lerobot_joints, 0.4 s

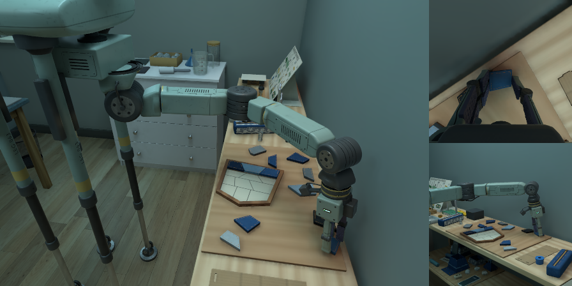R joints -18 88 87 71 97 84 157, 857 -209 32, 14 -8 -99, -51 -86 0, 45. Torso joints 571. Base. Camera 655 -728 608, -17 83 -53, 98 20 0
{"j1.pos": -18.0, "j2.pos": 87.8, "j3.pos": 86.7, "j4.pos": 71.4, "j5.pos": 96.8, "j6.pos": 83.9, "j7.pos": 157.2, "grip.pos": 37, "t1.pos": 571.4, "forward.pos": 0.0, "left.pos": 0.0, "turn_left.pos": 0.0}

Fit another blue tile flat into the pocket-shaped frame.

{"j1.pos": -20.0, "j2.pos": 90.0, "j3.pos": 85.8, "j4.pos": 75.5, "j5.pos": 96.2, "j6.pos": 86.2, "j7.pos": 147.4, "grip.pos": 32, "t1.pos": 571.4, "forward.pos": -0.2, "left.pos": 0.2, "turn_left.pos": 0.0}
